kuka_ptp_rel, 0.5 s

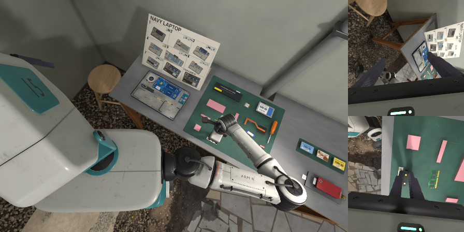R joints 80 110 -107 135 -107 69 -33, 218 -430 25, 0 0 -100, 86 -51 0, 17. L joints 33 86 -18 98 122 -80 47, 445 368 261, 29 -60 -74, 47 -59 66, 128. Torso joints 385. Base. Camera 22 -188 940, 32 -3 -95, -2 -100 3

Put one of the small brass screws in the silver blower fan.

R: PTP_REL {A1 0.17, A2 0.50, A3 0.96, A4 0.43, A5 0.74, A6 0.88, A7 -0.31}
R: GRIP(0.5)
L: PTP_REL {A1 -0.07, A2 0.08, A3 0.00, A4 0.01, A5 0.08, A6 0.06, A7 -0.06}
